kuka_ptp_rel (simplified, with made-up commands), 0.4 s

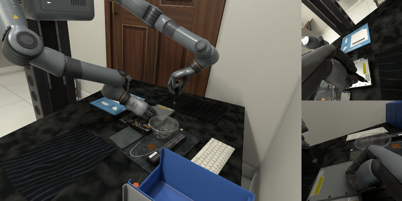R joints 35 12 -81 73 150 44 -26, 473 162 533, 25 74 -63, 95 -32 1, 0, tips 17 38 122, 24 50 125, 6 44 71, -13 40 63. L joints 48 39 -51 55 94 -103 -137, 525 278 623, -2 -8 -100, 91 41 -5, 7, tips 16 -34 123, 24 -57 124, 6 -59 124, -14 -43 56. Torso joints 527. Base. Camera 883 -468 960, -50 74 -44, 81 59 7

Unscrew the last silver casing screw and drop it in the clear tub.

L: PTP_REL {A1 0.01, A2 -0.29, A3 -0.08, A4 -0.41, A5 -0.14, A6 0.15, A7 -0.19}
L: GRIP(0.0)
